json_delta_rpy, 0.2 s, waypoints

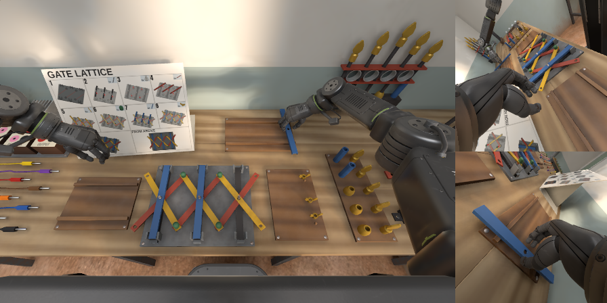R 627 -237 41, 17 1 -99, -5 100 0, 28, tips 12 19 104, 20 60 105, 5 60 105, -9 33 56, -18 33 50. L 413 362 150, 0 1 -100, 0 100 1, 20, tips 13 -23 104, 20 -56 105, 6 -56 105, -8 -34 56, -18 -33 50. Base. Head 0 55. Camera 126 1 597, 57 0 -82, 0 -100 0

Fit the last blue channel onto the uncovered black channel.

{"right": {"position": {"x": -0.3, "y": 0.4, "z": -12.9}, "rotation": {"roll": 0.0, "pitch": 0.0, "yaw": -0.5}, "thumb": {"thumb_x": 0.1, "thumb_y": -0.2, "thumb_z": 0.0}, "index": {"index_x": 0.2, "index_y": 0.2, "index_z": 0.2}, "middle": {"middle_x": 0.0, "middle_y": 0.1, "middle_z": 0.0}, "ring": {"ring_x": -0.1, "ring_y": 0.8, "ring_z": -0.8}, "little": {"little_x": 0.3, "little_y": 0.0, "little_z": 0.2}}, "left": {"rotation": {"roll": -0.1, "pitch": 0.0, "yaw": 0.0}, "index": {"index_x": 0.0, "index_y": -0.1, "index_z": 0.0}, "middle": {"middle_x": 0.0, "middle_y": -0.1, "middle_z": 0.0}, "little": {"little_x": 0.2, "little_y": 0.0, "little_z": 0.1}}, "base": {"forward": 0.0, "left": 0.1, "turn_left": 0.0}}
